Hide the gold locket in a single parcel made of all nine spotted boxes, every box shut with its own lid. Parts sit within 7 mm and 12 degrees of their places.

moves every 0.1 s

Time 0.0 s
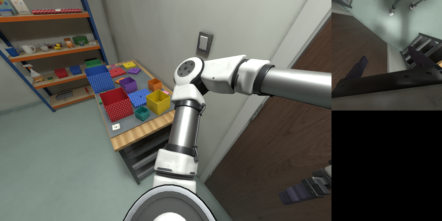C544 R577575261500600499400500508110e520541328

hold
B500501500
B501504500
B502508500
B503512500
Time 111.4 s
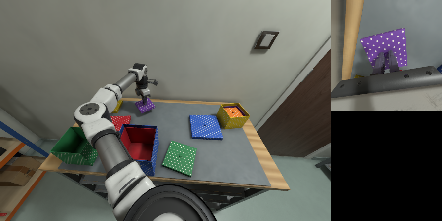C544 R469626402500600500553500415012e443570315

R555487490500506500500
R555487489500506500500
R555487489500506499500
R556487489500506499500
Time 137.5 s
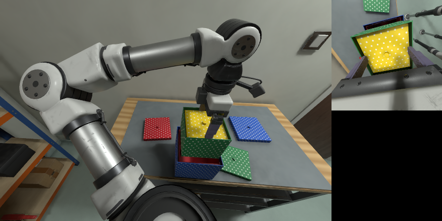C544 R533573313500600500493500400108e446534303

R502508499
R502518499
R501526500
R500534499e496516508
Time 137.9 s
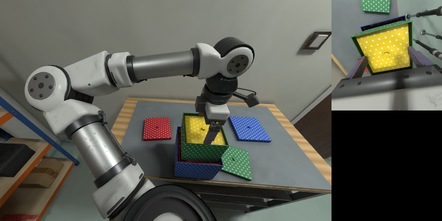C544 R534582313500600500494500400108e445536304

R500538500e497529516
R500541499e497531516
R501541499
R500540499
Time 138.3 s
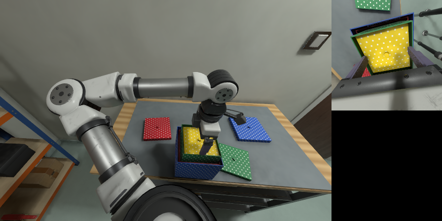C544 R534599312500600500494500400108e444547309

R500538499
R500532500
R501524500
R500514500
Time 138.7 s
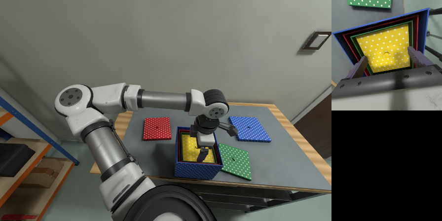C544 R534612313500600500494500400108e444552311

R500506500500501500490
R500500500
R500498500
hold
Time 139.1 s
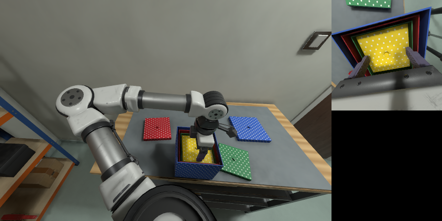C544 R534612313500600500493500400098e444553312

hold
hold
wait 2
R500487500500500500460
R500472500500500500460
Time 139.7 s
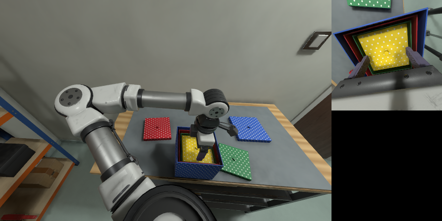C544 R534609313500600500493500400098e444552311

R502459500500500500460
R507455500
R523462500500504500500
R540475499500508500460
